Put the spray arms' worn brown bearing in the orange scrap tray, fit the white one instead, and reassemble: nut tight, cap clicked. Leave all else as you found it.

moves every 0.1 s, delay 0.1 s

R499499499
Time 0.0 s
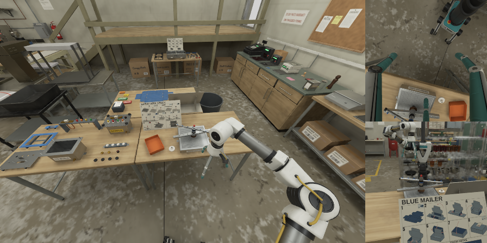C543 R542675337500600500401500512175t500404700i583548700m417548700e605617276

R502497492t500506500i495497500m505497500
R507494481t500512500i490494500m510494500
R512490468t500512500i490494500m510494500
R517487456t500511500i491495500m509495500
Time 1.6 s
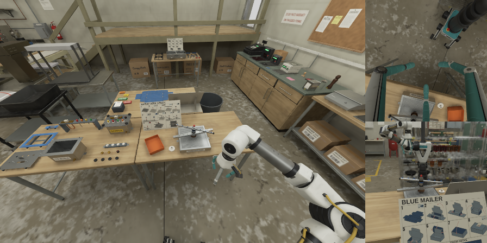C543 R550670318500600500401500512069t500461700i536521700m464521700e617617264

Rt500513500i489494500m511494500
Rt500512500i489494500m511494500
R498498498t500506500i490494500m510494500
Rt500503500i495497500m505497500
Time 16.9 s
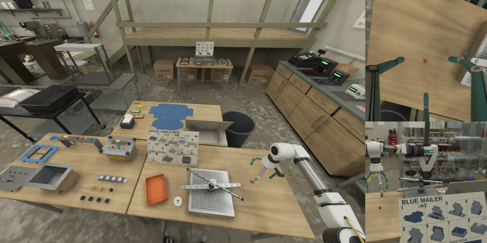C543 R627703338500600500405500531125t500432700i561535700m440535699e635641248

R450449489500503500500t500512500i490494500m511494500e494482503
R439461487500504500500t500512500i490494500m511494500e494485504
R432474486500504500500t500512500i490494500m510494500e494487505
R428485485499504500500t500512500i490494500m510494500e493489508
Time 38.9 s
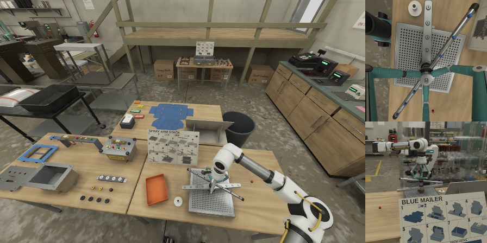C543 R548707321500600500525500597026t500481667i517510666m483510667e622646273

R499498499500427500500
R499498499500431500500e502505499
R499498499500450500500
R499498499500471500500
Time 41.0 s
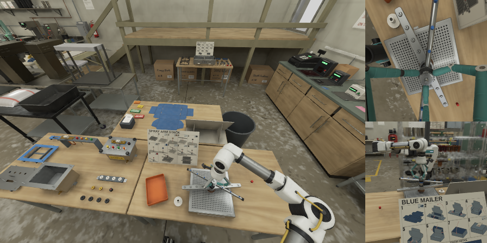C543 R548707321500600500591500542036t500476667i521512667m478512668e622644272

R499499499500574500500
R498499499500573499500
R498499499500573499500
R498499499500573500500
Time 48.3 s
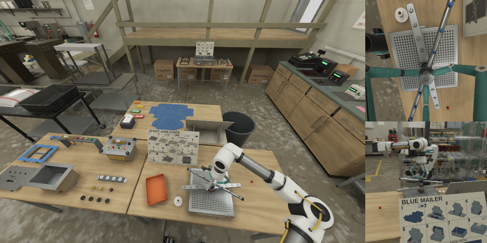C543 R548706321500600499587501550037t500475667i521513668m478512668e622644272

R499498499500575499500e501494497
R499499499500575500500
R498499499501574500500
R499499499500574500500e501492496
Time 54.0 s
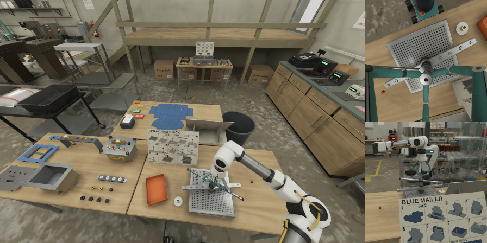C543 R548701321500600500444500583026t500481667i516510666m482509667e621646274

R518473506500508500500
R533477512500516500500e512493483
R546485517500522500500e515498480
R556493521500525500500e517500477
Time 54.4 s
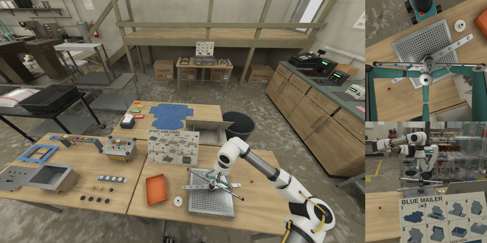C543 R555694323500600500453500588026t500481667i516510666m482509667e624643270

R562497523500524500500
R565498524501523499500
R566498524501523499500t500507496i493496497m508496496
R566499524500523499500
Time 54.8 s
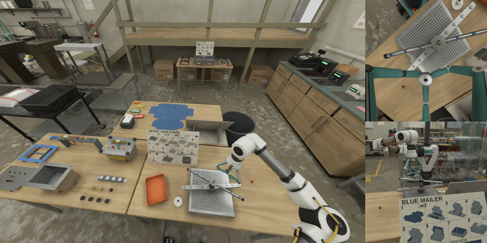C543 R577693332499600500481500598026t500481667i516510666m482509667e628644263

R566499525500523499500
R566499525500523499500
R566499525501523499500
R566501524501527499500e500499500
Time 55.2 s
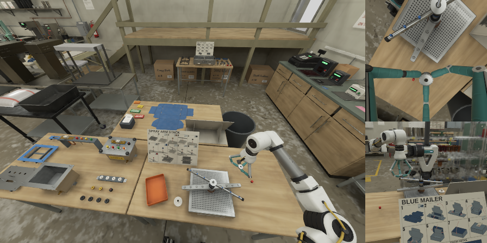C543 R599693341499600499507501600026t500481666i516510667m482510667e629645261

R565505524501530499500e498499503
R563513523501533499500
R560524522500533499500
R552537519500531499500
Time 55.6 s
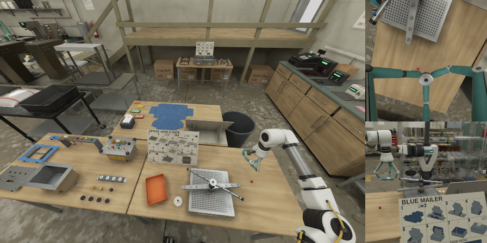C543 R620697349499600499541501591026t500481666i516510667m482510667e628646263

R543548515501528498500
R530558510501524498500
R520564506501522498500t500505498i493495497m508495496
R511568503501521499500
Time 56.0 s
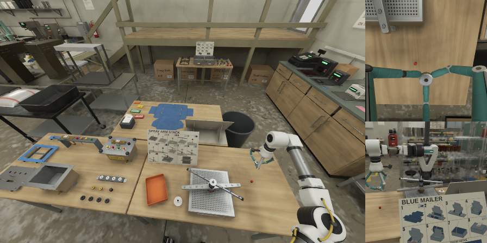C543 R631712353499600499563501578026t500481666i516510667m482510667e628653265

R504569501501522500500
R501568499501522500500
R499565499501520500500
R499556498500515500500
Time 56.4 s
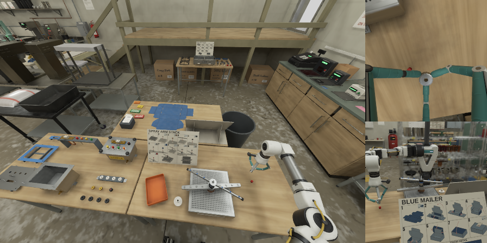C543 R633735354500600499580501560026t500481667i516510667m482510667e628662265

R499545498
R498531498
R498521499
R499511499
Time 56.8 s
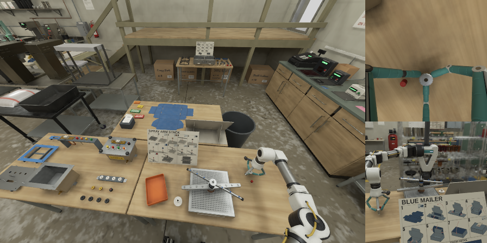C543 R633749354499600499585501552026t500481667i516510667m482510667e628667265

R499505499501500499500
hold
hold
hold
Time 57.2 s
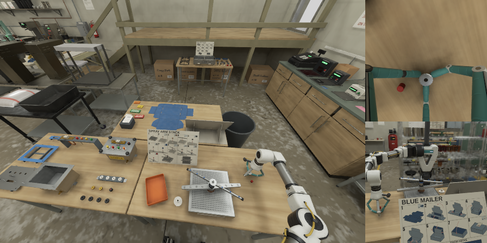C543 R633752354500600500585500552026t500481667i516510667m482510667e628668265

Rt500505498i495496497m506496497
Rt500502499i498499499m502499499
Rt500499500i501500500m499500500
Rt500498500i501501500m499501500
Rt500498500i501501500m499501500
Rt500498500i502501500m498501500
Rt500494500i506503500m495503500
Rt500491501i506503500
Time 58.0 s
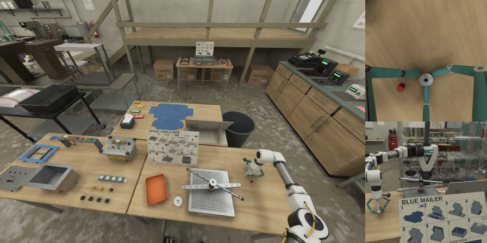C543 R633752354500600500585500552038t500475666i521513667m478513667e628668265

Rt500492501
Rt500494501
R498497499500500500500t500496501
R498486499t500497502
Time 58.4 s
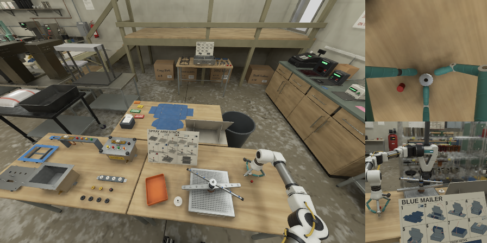C543 R633751354500600500585500552045t500470667i524514667m476514667e628668265

R499472499e500488502
R499457499t500501500
R499449499t500503499
R499451499
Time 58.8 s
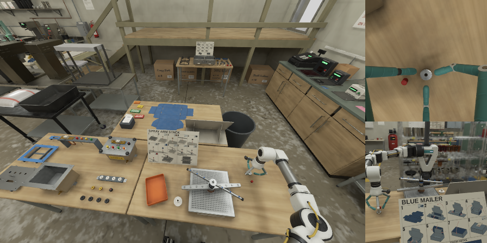C543 R633739354500600500585500552044t500471668i524514667m476514667e629663264

R499459499
R499473498
R499485499
R499493499
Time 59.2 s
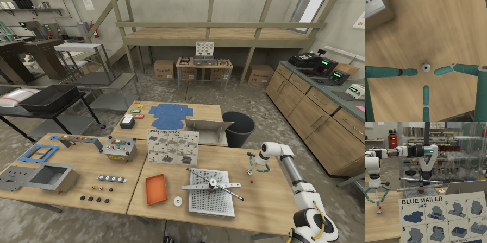C543 R633731354500600500585500552044t500471667i524514667m476514667e629659264

hold
hold
hold
Rt500500501i501500501m499500501
Rt500492510i507504510m493504510
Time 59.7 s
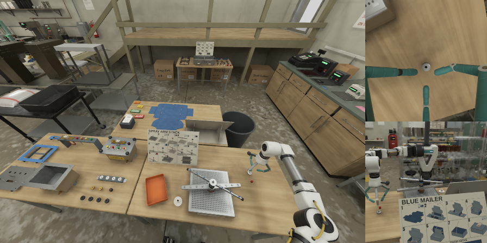C543 R633730354500600500585500552044t500471668i524514667m476514667e629658264

Rt500470525i525514525m475514525
Rt500448528i544525529m456526529
Rt500451519i547527519m453527519
Rt500473506m471517506
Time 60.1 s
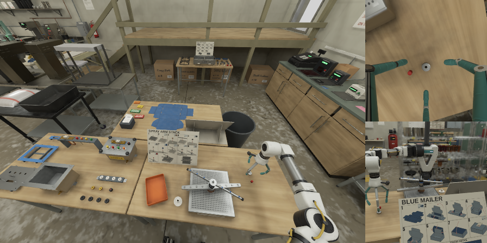C543 R633730354500600500585500552165t500412700i578545700m422545700e629658264

Rt500486500i512507500m488507500
hold
hold
R498482499500502500500t500503500i498499500m503498500
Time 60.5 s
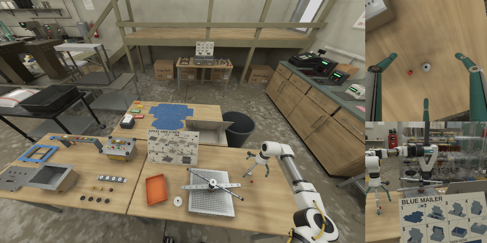C543 R633730354500600500585500552175t500403699i583548700m416548699e629658264

R498464499500504500500t500510500i493496500m508496500
R497445499500506500500t500512500i490494500m510494500
R495434497500507500500t500512500i490494500m510494500
R489428495500507500500t500512500i491495500m510494500
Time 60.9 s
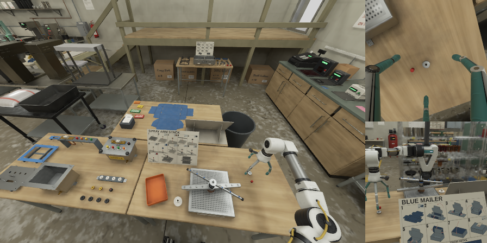C543 R632714354500600500589500546149t500419700i571541700m430541700e628653264

R481428492500507500500t500512500i490495500m510494500
R468434487500508500500t500511500i491495500m510494500
R456443483500509500500t500512500i491494500m510494500
R445456478499511500500t500512500i491494500m510494500e501482492
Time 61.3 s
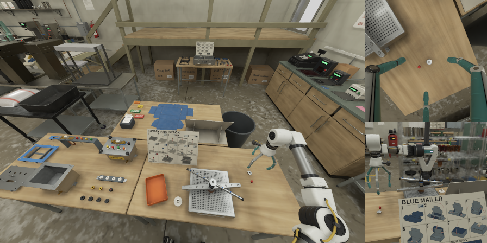C543 R622693350500600501593500538119t500436700i559534700m443533700e627645264

R438468475499513500500t500512500i490494500m510494500e502489492
R433481473499513500500t500512500i490495500m510494500e502494495
R430490472499513500500t500512500i490495500m510494500
R429495471499511501500t500512500i490494500m510494500
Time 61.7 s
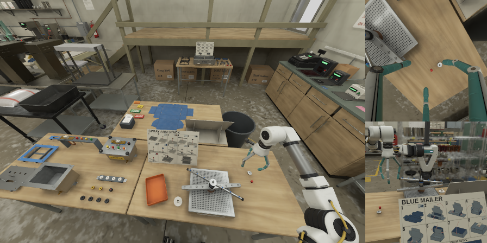C543 R601688342501600500597499524088t500452700i546527700m456525700e628642262

R428498471500510501500t500512500i490494500m511494500
R428499471500509501500t500505500i490494500m511494500
R428499471500509501500t500505500i491495500m505498500
R428498471499509501500i496497500m504498500e491494512
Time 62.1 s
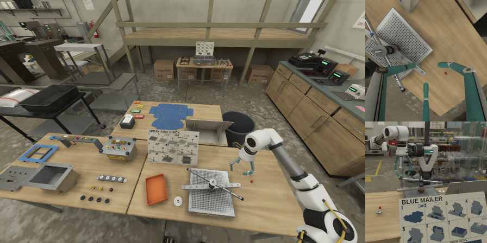C543 R579688333500600501599500514065t500461700i534519700m467519700e627642263

R428498471499509501500i498499500m503499500
R429498472499509500500t500506498i493496498m509494498
R431500472499508500500t500501500i498499500m500499500
R442504477499507501500m498501500
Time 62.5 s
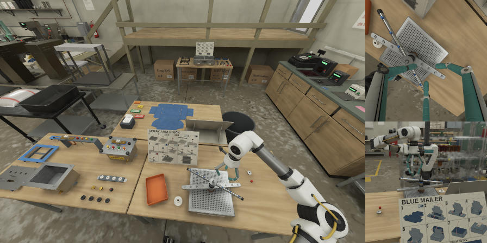C543 R557688325501600500600499505056t500465699i530517699m471516699e623640270

R456508482500506501500
R473508488
hold
hold
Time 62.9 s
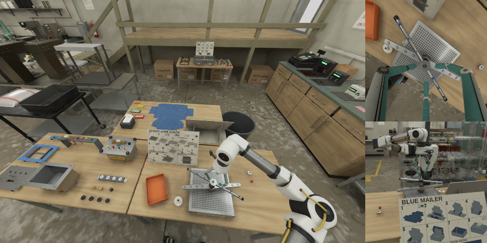C543 R549690321500600500600500500059t500464700i531518700m469518699e620639274

hold
hold
R499511500500501500500
R499523500500502500500
R499535499e505513498
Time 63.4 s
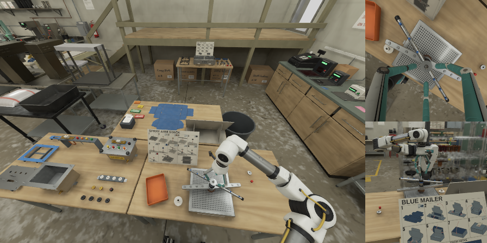C543 R548693322500600500600500499059t500464700i531518700m469518699e620641274

R499539499
R499538499500501500500
R499536499
R499530498
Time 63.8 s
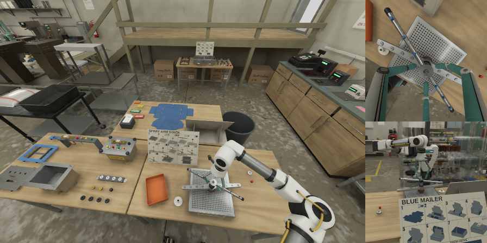C543 R548704321500600500600500498059t500464700i531518700m469518699e621645273

R499523499
R498514499
hold
hold
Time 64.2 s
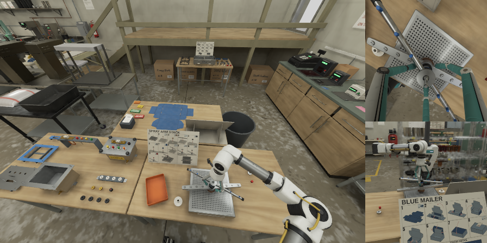C543 R548711321500600500600500498059t500464700i531518700m469518699e622648273

hold
hold
Rt500503500i497498500m502499500
R499499499t500505500i495497500m504498500
Rt500505500
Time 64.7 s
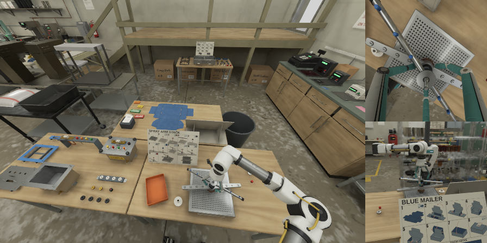C543 R548712321500600500600500498054t500467700i528516700m470517699e622648273

Rt500505500i495497500m504498500
Rt500505500i495497500m504498500
Rt500505500i495497500m504498500
Rt500505500i495497500m504498500
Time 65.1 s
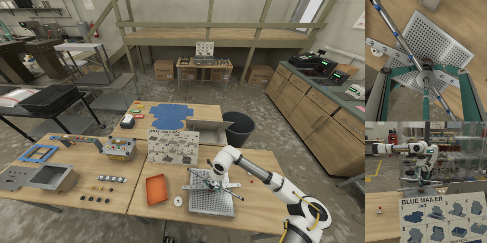C543 R548712321500600500600500498043t500472700i523513700m475515699e622648273

Rt500505500i495497500m504498500
Rt500505500i495497500m504498500
Rt500505500i495497500m504498500
Rt500505500i495497500m503498501
